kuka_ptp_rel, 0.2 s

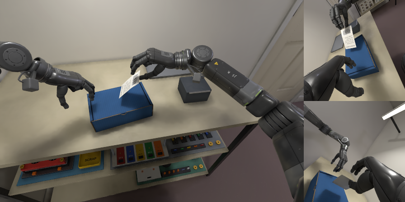R joints 65 42 -53 84 -42 48 112, 556 -72 201, 15 73 -67, 15 65 74, 22, tips 15 28 124, 24 66 126, 6 65 125, -10 41 66, -21 40 59. L joints 98 45 -92 90 106 -59 -26, 535 150 128, -2 6 -100, -39 92 6, 72, tips 15 -3 124, 23 -90 126, 6 -90 126, -10 -40 66, -21 -39 60. Torso joints 238. Base. Head -13 42. Camera 120 -19 526, 66 -16 -73, -22 -98 2

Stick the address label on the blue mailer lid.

R: PTP_REL {A1 3.80, A2 -10.49, A3 -0.21, A4 -15.68, A5 3.17, A6 14.18, A7 -7.02}
L: PTP_REL {A1 -0.66, A2 0.65, A3 0.95, A4 0.13, A5 1.10, A6 0.83, A7 -1.11}
L: GRIP(71.3)
L: SET_middle({middle_x 0.0, middle_y 0.3, middle_z -1.0})
